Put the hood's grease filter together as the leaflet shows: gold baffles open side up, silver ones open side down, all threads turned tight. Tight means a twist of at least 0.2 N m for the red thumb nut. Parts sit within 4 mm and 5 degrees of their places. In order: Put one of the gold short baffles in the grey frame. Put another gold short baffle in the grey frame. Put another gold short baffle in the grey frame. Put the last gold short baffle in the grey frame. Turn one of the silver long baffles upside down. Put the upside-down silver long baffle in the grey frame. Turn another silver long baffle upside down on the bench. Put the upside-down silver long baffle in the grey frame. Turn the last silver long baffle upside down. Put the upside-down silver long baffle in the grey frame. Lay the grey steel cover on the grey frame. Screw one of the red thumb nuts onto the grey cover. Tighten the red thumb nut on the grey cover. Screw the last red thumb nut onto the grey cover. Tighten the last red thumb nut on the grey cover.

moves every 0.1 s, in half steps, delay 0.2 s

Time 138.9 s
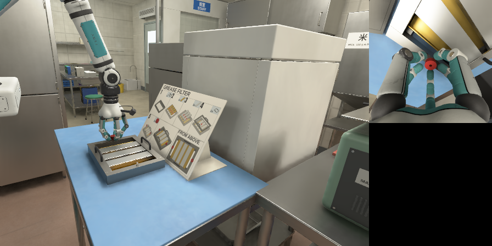C518 R422586462500600500408500462036t500474647i524492646m515521647r485521647l475492647e386432436

Rt500506500i493503500m495494500r505494500l507503500
R499498498500510500500t500506500i495502500m497496500r503496500l505502500
R499498498500546500500t500506500i495502500m497495500r503495500l505502500
R499498498500582500500t500502499i498500499m499498499r501498499l502500499
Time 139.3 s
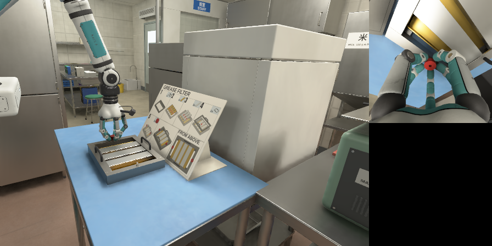C518 R422586461500600500406500465025t500479647i519494647m512517647r488517647l480494647e386432435

R500498497500600500500t500504497i494502496m495494496r504494496l507501496
R500500497500604500500t500507495i490504494m492491493r506491494l511502494
R500498497500606500500t500509495i488505493m492490493r507490493l513503493
R500496497500606500500i489505494
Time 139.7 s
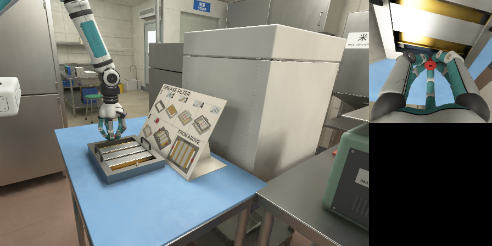C518 R422586461500600500403500522023t500481647i518493646m512515647r489516646l481495647e386432436

R500498497500606500500r506491494
R500496497502606499500
R500496497502606499500l512502494
R500498497500604500500
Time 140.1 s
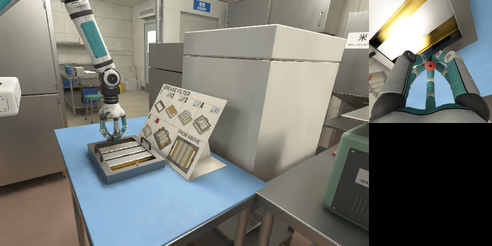C518 R422586461500600500447500585021t500481646i518494646m511515646r489515646l482495646e386432436

R500496497500604500500
R499496498500606500500
R500498497500606500500
R500498497500604500500
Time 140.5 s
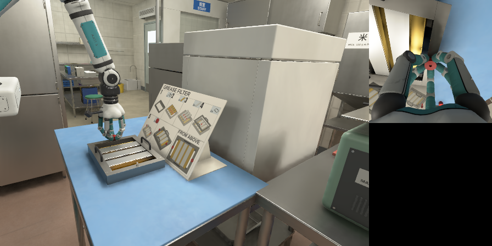C518 R422586461500600500522500598021t500481646i518494646m511515646r489515646l482495646e386432436

R500496497502604499500
R500496497502606499500
R500496497500606500500
R500496497501606502500
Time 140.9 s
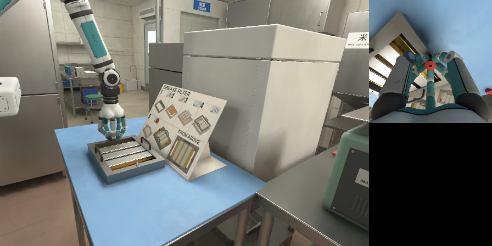C518 R422586461500600500589500546021t500481646i518494646m511515646r489515646l482494646e386432436

R499498498502606499500i490506494r506491495
R499496498500604500500
R500496497500604500500
R500498497500606500500
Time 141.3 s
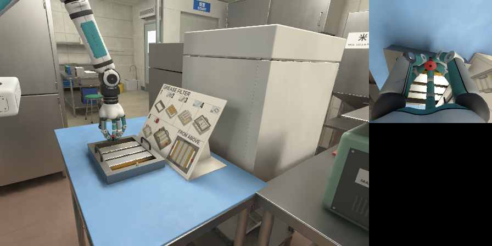C518 R422586461500600500598500479022t500481646i518494646m511515646r489515646l482494646e386432436

R499496498502606499500
R500496497502606499500
R500498497500604500500
R499498498500604500500
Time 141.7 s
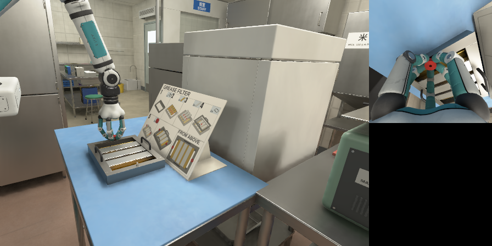C518 R422586461500600500555500416022t500481646i518494646m511515646r489515646l482494646e386432436

R499496498500606500500
R500496497500606500500
R500498497500606500500
R500498497500592500500
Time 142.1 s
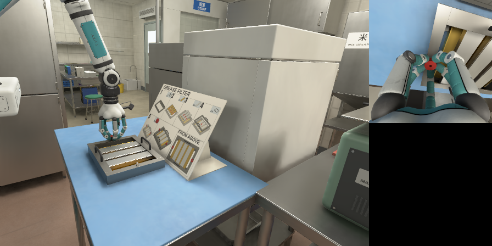C518 R422586461500600500471500404021t500481646i518494646m511515646r489515646l482494646e386432436

R500496497500552500500
R499496498500518500500
Rt500506497i493504496m495492495r505493496l509501495
Rt500505498i494504497m495493496r504494497l508501496
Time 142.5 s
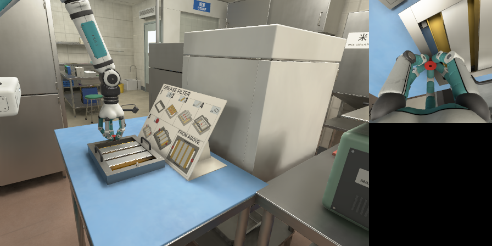C518 R422586462500600500433499425022t500481646i518494646m511516646r489515646l482494646e386432436

hold
Rt500505498l508501497
R500498497502498499500t500502499i497502499m498497499r502497499l503500499
Rt500500499i500500499m500500499r500500499l500500499
R500498497500498500500t500499500i501500500m501500500r500501500l500500499
R499498498500496500500m501500500l499500500
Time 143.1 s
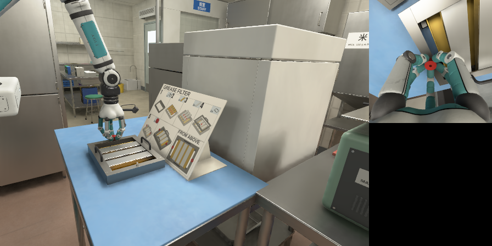C518 R422586461500600500434500425023t500481647i519494646m511516647r489516647l481494647e386432435

R499498498500466500500t500499500i501500500m501501500r500501500
R500498497500426500500t500498500i502499500m501501500r499501500l498499500
R500498497500402500500t500495500i505498500m503504500r497504500l496498500
R499498496500396500500i504498500r496505499
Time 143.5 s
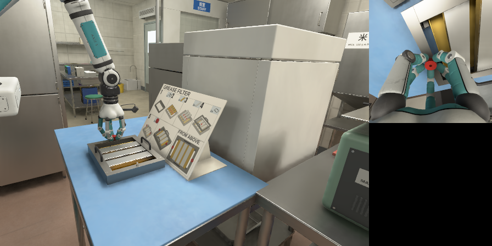C518 R422586462500600500442500419026t500479647i520494646m512517647r488517647l480494646e386432436

R497498497500396500500r497503500l497499500
R499498498500396500500m501501500r499501500
R499498498500394500500
R500500497500394500500
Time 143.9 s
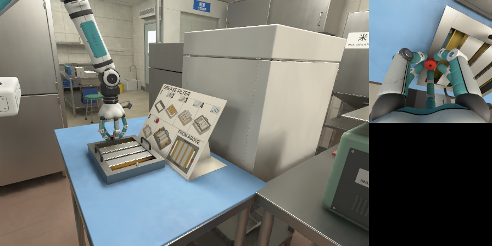C518 R422586461500600500513500401035t500475647i524492646m515521647r485521646l476492646e386432436

R500500497500396500500
R500498497500396500500
R499498498500394500500
R499498498500394500500
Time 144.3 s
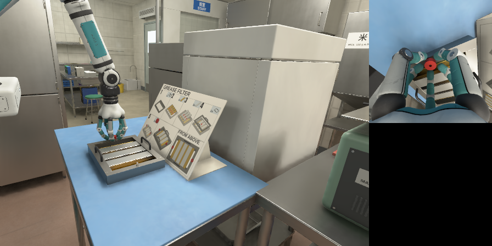C518 R422586461500600500579500438035t500475647i524492646m515521647r485521646l476492646e386432436

R500498497500396500500
R500498497500396500500
R497498497500394500500
R497498497498394501500
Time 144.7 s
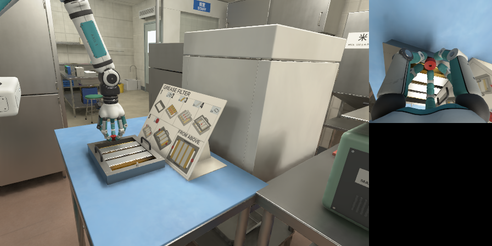C518 R422586462501600500599499512035t500475647i524492646m515521647r485521646l476492646e386432436

R500498497498396501500
R502500499500396500500
R499500498500394500500
R499498498500394500500
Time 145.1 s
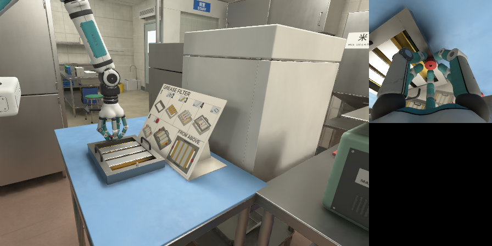C518 R422586461500600500563500578035t500475647i524492646m515521647r485521646l476492646e386432436

R500498497500396500500
R500498497500396500500
R499498498500394500500
R499498498500394500500
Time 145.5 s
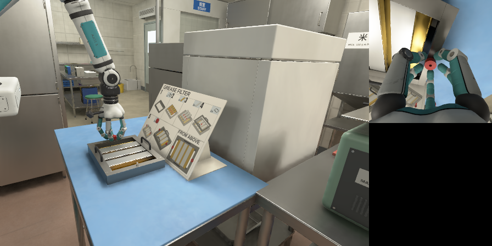C518 R422586461500600500490500599035t500475647i524492646m515521647r485521646l476492646e386432436

R500498497500396500500
R499498496500396500500
R500498497500394500500
R499498498500394500500
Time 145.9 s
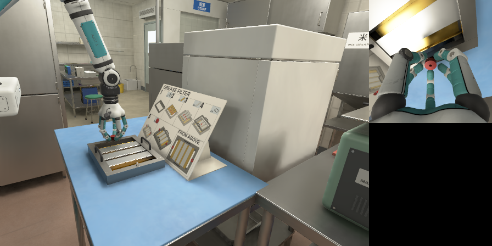C518 R422586462500600500423500563035t500475647i524492646m515521647r485521646l476492646e386432436

R499500498500396500500
R499500498501400502500
R500498497501434502500
R500498497502474499500
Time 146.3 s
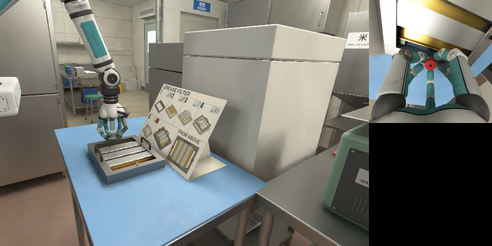C518 R422586462500600499400500491035t500475647i524492646m515521647r485521646l476492646e386432436

hold
hold
R497498497500502500500t500501500m499499500l501500500
R499498496500504500500t500505500i496501500m497496500r503497500l504501500
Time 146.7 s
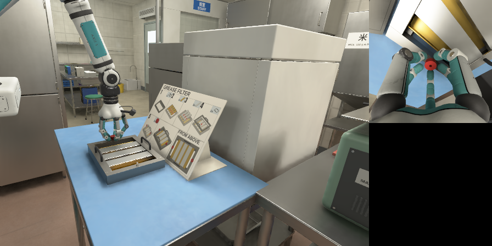C518 R422586462500600500408500462035t500475647i524492646m515521647r485521646l476492646e386432436

R500498497500504500500i493502500r505494500l507502500
R500498497500510500500t500505500i491503500m497495500r506492500l504501500
R499498498500544500500t500505500i496502500m497495500r503496500l505502500
R499498498500582500500t500505500m497495500r500500499l500501500
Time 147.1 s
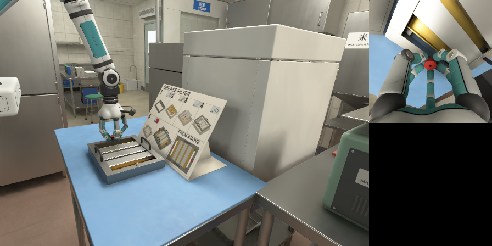C518 R422586461500600500407500463029t500478647i521493646m513518647r487519647l479493647e386432435

R499500498500602500500t500503498i496502497m497497497r502495497l505501497
R499500498500604500500t500505496i491504495m494493494r505491495l509502495
R499500498500604500500t500508495i487505493m492490492r508488493l513503493
R500498497500606500500r507489494
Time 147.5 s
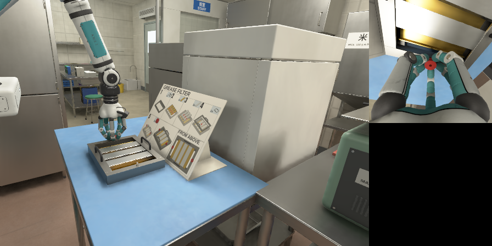C518 R422586461500600500401500513023t500481647i518493647m512516648r489517647l480494647e386432436

R500498497500606500500m493491494
R500498497502606499500
R500498497502606499500
R500498497500604500500
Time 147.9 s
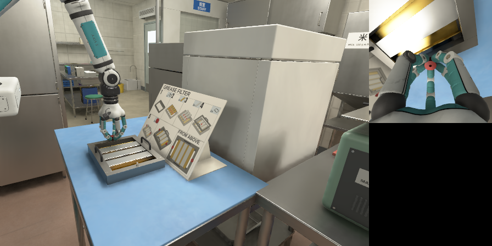C518 R422586461500600499439500579021t500481646i517493646m511515646r490516646l482494646e386432436

R500498497501604502500
R500498497501606502500
R500498497500606500500i489506494r506489494l511502495
R500498497500604500500
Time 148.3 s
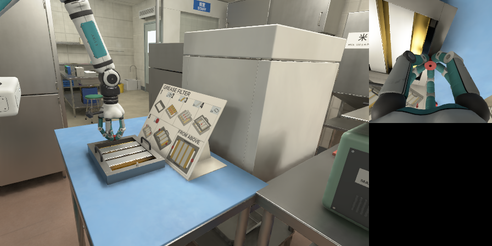C518 R422586461500600500512500599021t500481646i517493646m511515646r490516646l482494646e386432436

R499498498500604500500
R500498497500606500500
R500498497500606500500
R500498497500606500500
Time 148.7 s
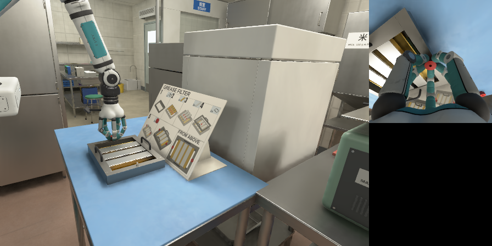C518 R422586462500600500584500554021t500481646i517494646m511515646r489515646l482494646e386432436

R500498497500606500500
R500498497502606499500
R500498497502604499500
R500498497500604500500
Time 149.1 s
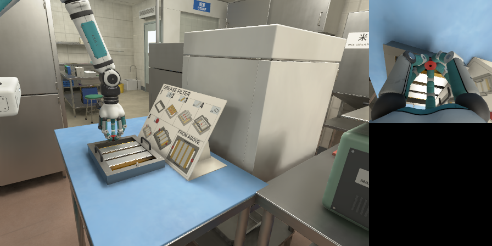C518 R422587462500600500599500489021t500481646i517494646m511515646r489515646l482494646e386432436

R499498498500606500500
R499498498500606500500
R500498497500604500500
R500498497500604500500
